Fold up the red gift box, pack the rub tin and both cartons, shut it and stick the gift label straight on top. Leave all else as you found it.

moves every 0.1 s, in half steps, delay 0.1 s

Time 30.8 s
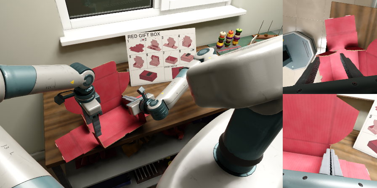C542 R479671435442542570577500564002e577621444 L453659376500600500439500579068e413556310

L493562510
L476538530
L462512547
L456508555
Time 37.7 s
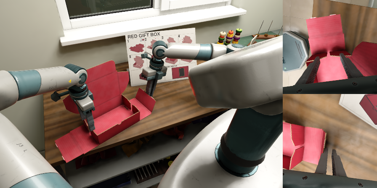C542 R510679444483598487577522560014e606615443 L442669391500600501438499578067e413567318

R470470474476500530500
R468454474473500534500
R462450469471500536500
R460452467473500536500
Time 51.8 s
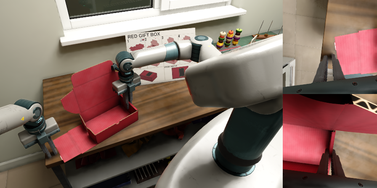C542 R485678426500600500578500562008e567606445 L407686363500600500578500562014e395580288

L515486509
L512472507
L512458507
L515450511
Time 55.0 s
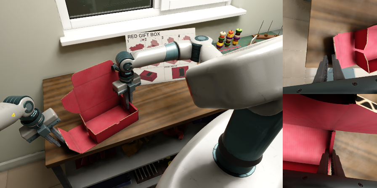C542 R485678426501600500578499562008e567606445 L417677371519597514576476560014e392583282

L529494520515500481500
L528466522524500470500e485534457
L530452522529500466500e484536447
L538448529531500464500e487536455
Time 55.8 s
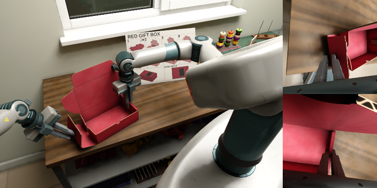C542 R485678426501600500578499562008e567606445 L426672378540586531567449554014e390591275

hold
L504498500
hold
L504500500500500500536
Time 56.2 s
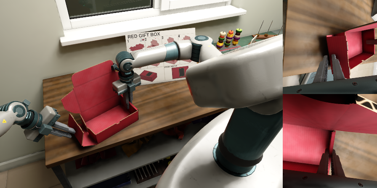C542 R485678426501600500578499562008e567606445 L427671379543584534566445552014e390593274

L511500513507500492500
L524502530513500485500
L541502545513500485500
L556502554507500492500
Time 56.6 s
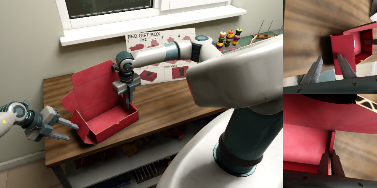C542 R485678426501600500579499562008e567606445 L428671380545582536564442551050e390595274

L562498555493500508500
L560498551482498521500e528440604
L551498542474498532500e539416619
L540498533471498538500e549406622
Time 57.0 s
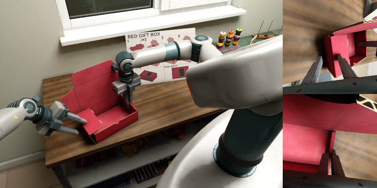C542 R485678426501600500579499561008e567606445 L437670388546581536564441550050e392595283

L532500526469500540500e559412625
L526502522469500540500e567418623
L519510515469500540500
L511522509469500540500
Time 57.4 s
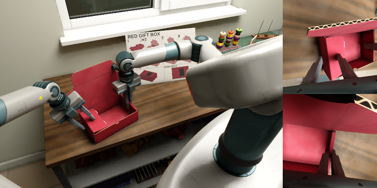C542 R485678426500600500579500561008e567606445 L442670393529593523573463558050e399581300

L508538503469500540500
R500500496500498500500 L504548500469500540500
L502540498476500530500
hold
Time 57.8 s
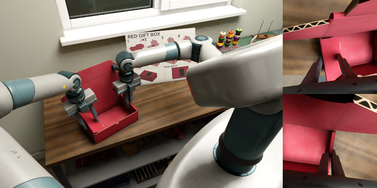C542 R485678426500600500579500562008e567606445 L444675395509599506578489562050e410573317

L500510498
hold
hold
L500500498
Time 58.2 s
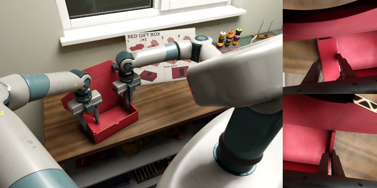C542 R485678426500600500579500562008e567606445 L444678395501600500578500562050e415573323

R500500498500498500522 L500500498500500502490
L491504491493500510490
R498498496 L483510485487500519490
R500470498 L477512480484500521490
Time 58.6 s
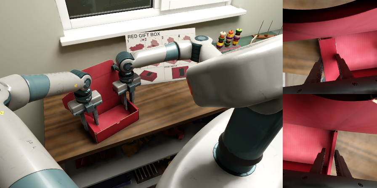C542 R485678426500600500578500562030e567606445 L444678394500600499578501562040e416573324

R500436498 L479510480487500517490
R500406498 L481506483496500504490
R500394498 L485502485507500492490
R500414496 L491502489511500485490
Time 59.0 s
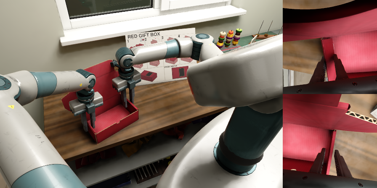C542 R485671426500600500578500562030e567603446 L441679392491599493578511562023e419572327

L496500494513500483490
R500476496 L500500496509500489491
L500500496504498494493
R500496500 L500500498502500498494
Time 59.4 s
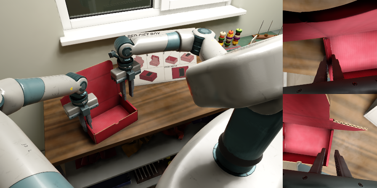C542 R485660425500600500578500563030e567598446 L440679391500600500578500562012e413574320

L502500498500500500494
L502500498500500500495
Le504500504
hold
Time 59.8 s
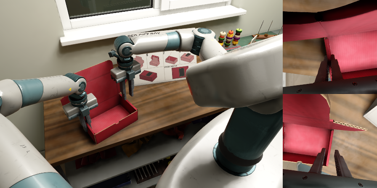C542 R485660426500600500578500563030e567598446 L440679391500600500578499562008e412574320

hold
hold
hold
hold
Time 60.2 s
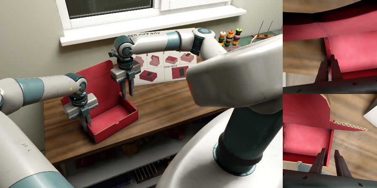C542 R485660426500600500578500563030e567598446 L440679391500600500578500562008e413573320

hold
hold
R482498469509486517470e502498500
R462496441520470534500
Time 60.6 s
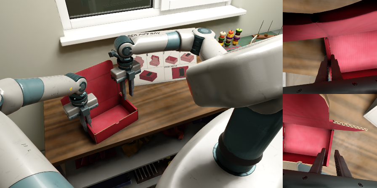C542 R485660426500600500578500563030e567598446 L440679391500600500578500562008e413573320

R446494416528456548500
R439492405530450554500
R437490401530448556500
R435488399530448556500
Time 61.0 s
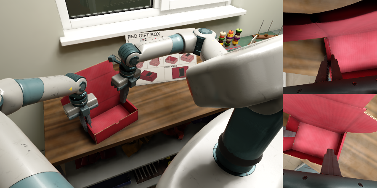C542 R478660416479597510565505576000e568598446 L440679391500600500578500562008e413573320

R436486397532448557500
R436486393532448557500
R434488391530448556500e477560490
R428494390528450552500
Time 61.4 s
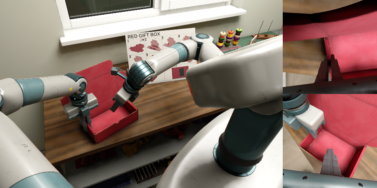C542 R468659401448584516539506592000e566605445 L440679391500600500578500562008e413573320

R411514397521462540500 L500500498
R400536410512476525500 L500502498500500500500
R417546436
R449544464502496506500e453546478 L498504498
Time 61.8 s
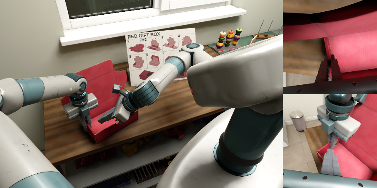C542 R455660385427568512517501599000e557616442 L440679391500600500578500562008e413573320

R481542487
R500540498 L500504498498500502500
R504534500 L498508496491500511500
L496510496482500521500
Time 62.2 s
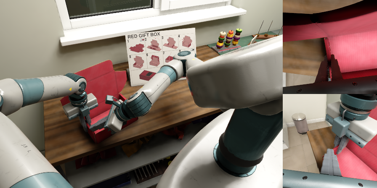C542 R449665381425565511515500599000e552622440 L440680391500600500578500562008e413574320

L494512494476500530500
R502530500 L493512491469500540500
L491512491467500544495
L491512491467500542494
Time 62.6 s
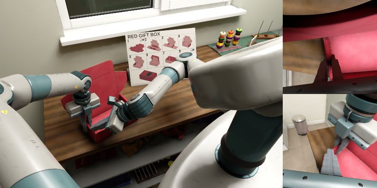C542 R449666381423563511515500599000e553624440 L439680391492599493578510562012e418573326

L493512491474500532493
L494510494482500525491
L496510494487500517490
L496510494489500513490
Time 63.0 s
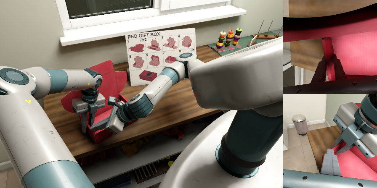C542 R449666382423563511515500599000e553624440 L439680391479596483575527560020e426572333

L496510496491500513490
hold
hold
hold
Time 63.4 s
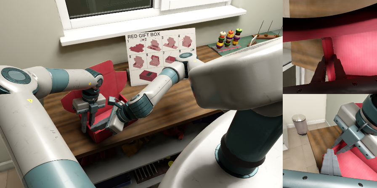C542 R449666382424563511515500599000e553624440 L439680391478596483575528560021e426572334

L496510496491500511519
hold
hold
hold
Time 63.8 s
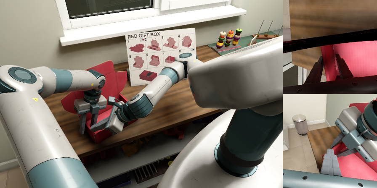C542 R449666381423563511515501599000e553624440 L438681390475595480574532559040e428573336

L500492498502500498500
L502484500511500487500e476488476
R506502504499502490500 L506474502520500477500e454478450
R511464515497508486500 L506464504524500470500
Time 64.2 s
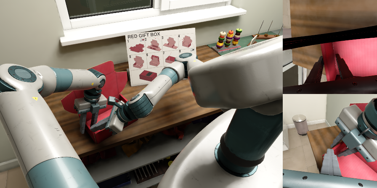C542 R449666381423563511515501599000e553624440 L439680390477596481575530559040e428572336

R527444538492518475500 L506448502524500470500
R549442570485530465500e514400521 L502424500522500472500
R571458594477540454500e536400525 L500402496520500477500
R584476607472546450500e552414524 L497388492515500481500
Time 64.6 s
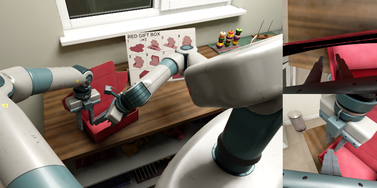C542 R452661386431571513522503598000e553615441 L439674391491599492578512562040e419568325

R590486611470548446500e553432518 L495400492511500485500
R590488611470548446500e553442516 L494434494507500490500
R590488609470548446500e545452511
R592488609470550446500e535460509
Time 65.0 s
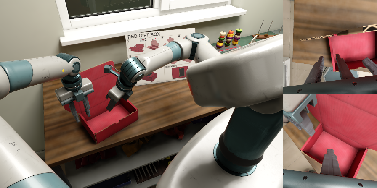C542 R467658406460591514550508586000e561603445 L438658390500600500578500562040e413561315

R592484607470550446500e530466504 Le500506502
R592484605470550446500e520472503 Le500506502
R576484586475542456500e510478501
R550488554484528471500
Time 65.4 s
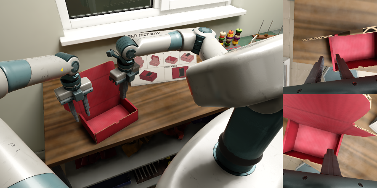C542 R481656423491599505572504569000e567597446 L438657390500600500578500562040e413561314

hold
hold
R502498500500500498500
hold
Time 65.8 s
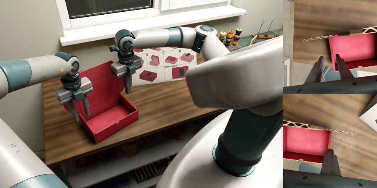C542 R485655428500600500578500562000e568595446 L438657390500600500578500562040e413561314

hold
hold
hold
B500499499
B496492492
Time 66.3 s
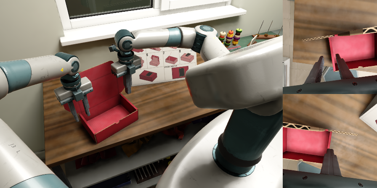C542 R485655428500600500578500562000e568595446 L438657390500600500578500562040e413561314

B490478479
B482463465
B477453456
B475450453
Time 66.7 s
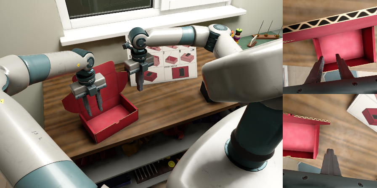C542 R505655435501600500582499557000e584595447 L455658401501600500582499557040e423561323

B477454456
B483464465
B490479478
R488498493
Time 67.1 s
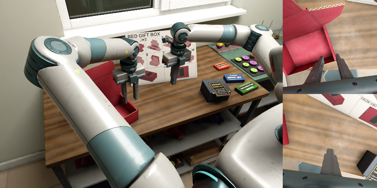C542 R543655446499600500588501547000e624595448 L490657417500600500588500547040e449561345

hold
L496500496
hold
hold
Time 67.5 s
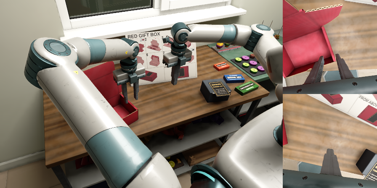C542 R542655445500600500588500547000e628595447 L489658417501600500589499546040e451561347

hold
hold
hold
hold
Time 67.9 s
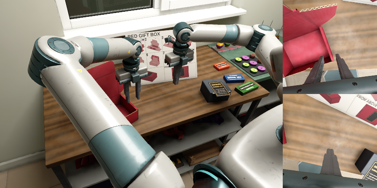C542 R544655446500600500589500546000e629595447 L491657418500600500589500546040e451561347

hold
hold
R551502522500484500540 L466486475500484500490
R599506546500466500540 L431474453500468500500
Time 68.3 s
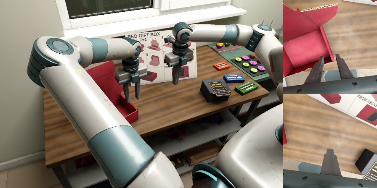C542 R544655445500600500588500547000e628595447 L491657418500600500589500546039e451561347

R643506567500452500540 L399462434500454500500e442474417
R661504574500446500540 L389458426500448500500e441470407
R667500577500446500528 L385456423500446500500
R667498579500444500500 L385458423500444500500
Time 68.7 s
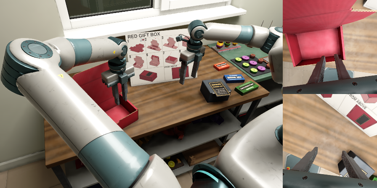C542 R564656455500600500575501566084e646597445 L476652409500600501576499565030e444557337

R667498579502444500500e630500452 L385458423500444500500
R667498579502444498500 L385458425498446500500
R669498577502444498500 L385456425498446500500
R667498579502444498500 L385456425498446500500e455510406
